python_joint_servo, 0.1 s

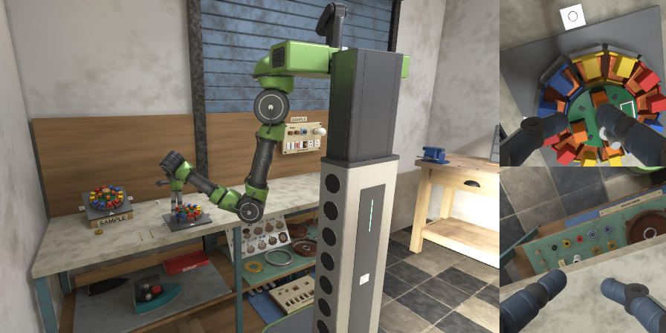R joints 43 -7 138 -35 -106 -137, 267 -478 99, 0 0 -100, 24 97 0, 66, tips 0 -21 146, 12 104 128, -12 21 147. L joints 52 6 119 46 -101 127, 410 484 84, 12 -5 -99, 93 -35 13, 63, tips 0 19 145, 12 -104 128, -12 -18 147. Torso joints 581. Base. Camera -701 752 519, 85 -48 -23, -49 -87 -1
right.servo_j([0.753, -0.116, 2.403, -0.617, -1.844, -2.384])
right.gripper.move(0.066)
right.move_thumb(0.000, -0.021, 0.146)
right.move_index(0.012, 0.104, 0.128)
right.move_middle(-0.012, 0.021, 0.147)
left.servo_j([0.902, 0.101, 2.069, 0.799, -1.764, 2.213])
left.gripper.move(0.063)
left.move_thumb(0.000, 0.019, 0.145)
left.move_index(0.012, -0.104, 0.128)
left.move_middle(-0.012, -0.018, 0.147)
torso.move(0.581)
base.move(0.000, 0.000, 0.000)

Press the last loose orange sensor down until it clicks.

right.servo_j([0.752, -0.115, 2.402, -0.618, -1.844, -2.384])
left.servo_j([0.907, 0.086, 2.059, 0.796, -1.741, 2.198])
left.move_thumb(0.000, 0.019, 0.144)
left.move_index(0.012, -0.104, 0.129)
